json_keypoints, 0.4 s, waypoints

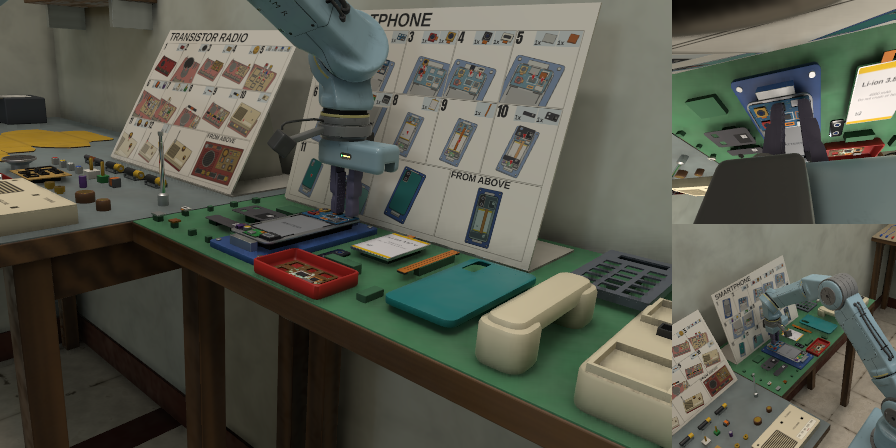R 643 -97 38, 0 0 -100, 0 -100 0, 15. Camera 104 -597 222, 70 66 -28, 69 -72 4
{"arm": {"points": [643.0, -97.1, 157.5, 643.5, -79.9, 37.5, 643.4, -114.6, 37.5]}}

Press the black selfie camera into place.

{"arm": {"points": [643.9, -96.9, 153.8, 643.6, -79.6, 33.8, 643.6, -114.3, 33.8]}}
